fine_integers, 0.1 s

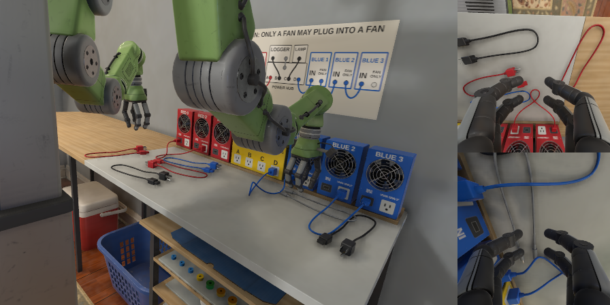R 571 -152 62, 0 0 -100, -99 17 0, 34, tips 19 -25 147, 18 25 146, -18 25 147, -18 -25 146. L 370 454 155, 9 0 -100, 0 100 0, 34, tips 18 25 147, 18 -25 147, -18 -25 147, -18 25 147. Base. Camera -169 -461 344, 75 62 -26, 65 -75 9
57055,-15201,6157,20260,-23996,74,3392,1857,-2491,14665,1842,2501,14636,-1842,2527,14651,-1842,-2495,14642,36983,45423,15545,-15,30564,70,3378,1843,2472,14651,1842,-2505,14670,-1842,-2545,14698,-1842,2533,14690,0,0,0

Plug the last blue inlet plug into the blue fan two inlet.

57031,-15162,5538,20250,-24006,79,3415,1856,-2490,14670,1842,2516,14607,-1842,2515,14655,-1842,-2485,14647,37002,45420,15538,-14,30563,92,3387,1843,2509,14711,1842,-2504,14698,-1842,-2592,14705,-1842,2556,14694,-4,0,-1
